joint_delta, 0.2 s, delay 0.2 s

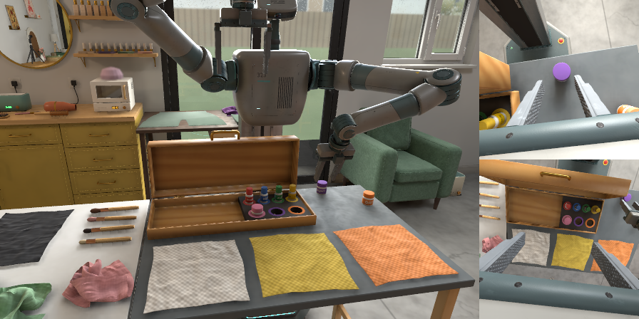R joints 136 41 -93 118 -47 98 -101, 405 -178 511, 0 0 -100, 0 100 0, 128. L joints 92 39 -121 136 -85 66 -89, 289 178 87, -42 0 -91, -1 100 0, 59. Torso joints 746. Base. Camera 1376 -341 600, -92 15 -36, 16 99 1

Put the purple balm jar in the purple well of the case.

L469509480536439492543500 B500500500
